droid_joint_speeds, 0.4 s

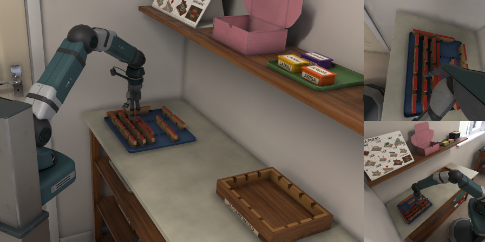R joints 2 42 78 59 -13, 604 -10 122, -59 -12 -80, 78 16 -60, 96, tips 15 -36 107, 22 115 120, 4 150 106. Torso joints 616. Base. Camera -869 -905 908, 83 37 -42, 43 -90 5

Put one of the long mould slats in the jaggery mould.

[-0.09, -0.05, 0.09, -0.04, 0.02, 0.00, 0.000, 0.000, 0.000, 0.000, 0.000, 0.000, 0.000, 0.000, 0.000, 0.000, 0.015, 0.000, -0.106]
